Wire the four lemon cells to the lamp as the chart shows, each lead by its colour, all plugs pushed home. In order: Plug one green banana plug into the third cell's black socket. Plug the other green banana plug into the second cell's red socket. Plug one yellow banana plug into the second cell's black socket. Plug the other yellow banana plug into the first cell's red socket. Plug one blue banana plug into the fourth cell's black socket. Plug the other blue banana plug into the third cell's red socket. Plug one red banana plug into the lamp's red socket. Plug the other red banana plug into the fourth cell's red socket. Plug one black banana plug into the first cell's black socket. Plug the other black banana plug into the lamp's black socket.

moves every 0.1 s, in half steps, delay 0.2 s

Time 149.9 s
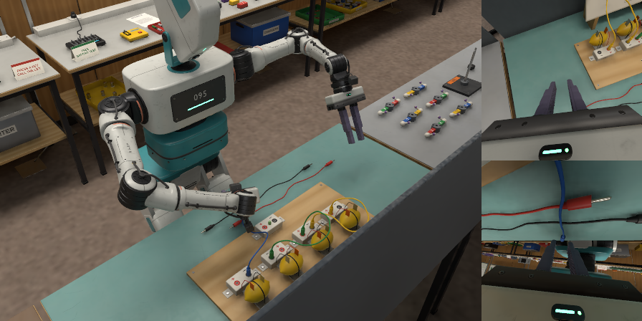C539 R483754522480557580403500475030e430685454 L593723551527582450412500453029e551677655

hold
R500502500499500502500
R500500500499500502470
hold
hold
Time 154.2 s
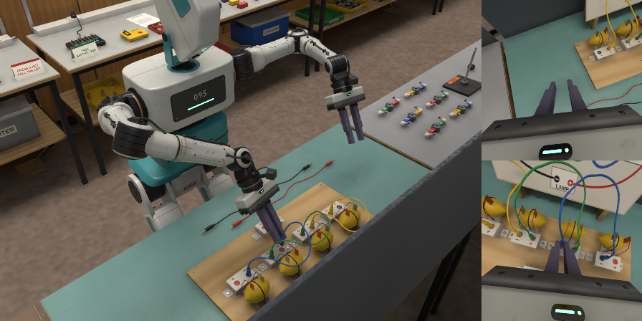C539 R522741458543582462435500424011e432649458 L593723551527582450412500453029e551677655

R500508500
R500510500
R500510500
hold
hold
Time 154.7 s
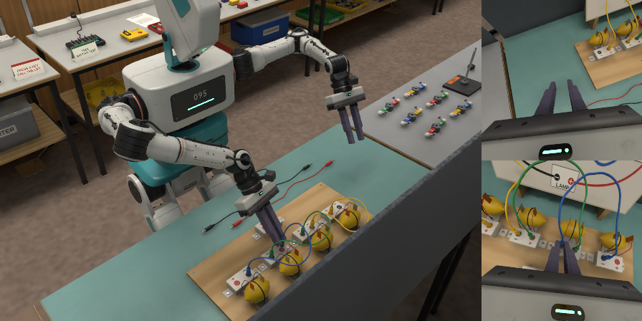C539 R522743458544581461435500424011e433651458 L593723551527582450412500453029e551677655

R499512502
R499520502
R499526502503500503500
R499526502
R499528502
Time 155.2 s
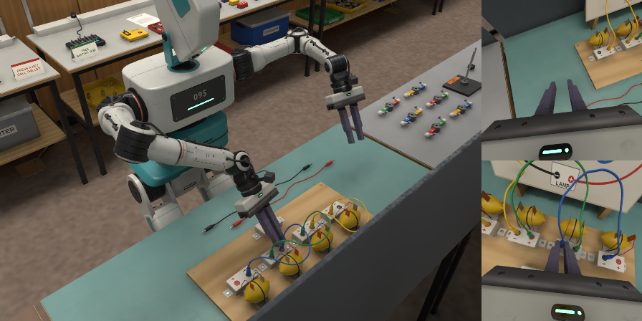C539 R522745458545580461435499424011e434653458 L593723551527582450412500453029e551677655

R499530502
hold
R497522503505500504500
R499516502
R499506502503500503500e503494503
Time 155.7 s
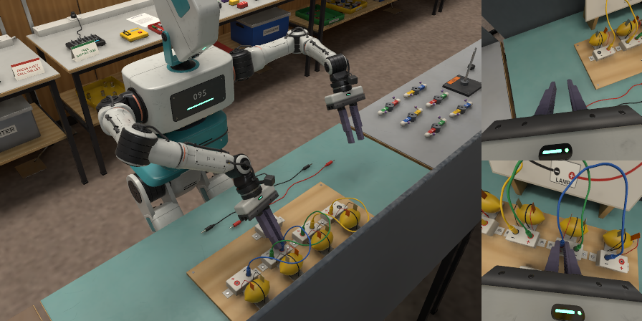C539 R523747458545580461434500425011e434654458 L593723551527582450412500453029e551677655

R499500502502500501500
R499496502
R499494502
hold
hold
